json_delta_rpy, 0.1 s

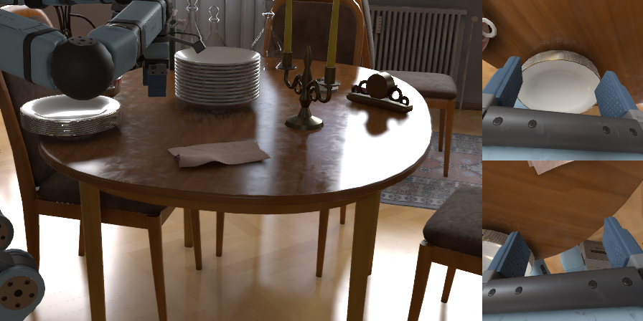R 514 -348 955, -4 1 -100, -30 -95 0, 94. L 590 -8 958, 0 0 -100, 0 -100 0, 94. Camera -72 -1656 1315, 50 79 -35, 85 -53 2

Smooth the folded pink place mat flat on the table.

{"right": {"position": {"x": 2.0, "y": -2.4, "z": -4.2}, "grip": 0.86}, "left": {"position": {"x": 0.0, "y": -0.1, "z": 0.0}}}
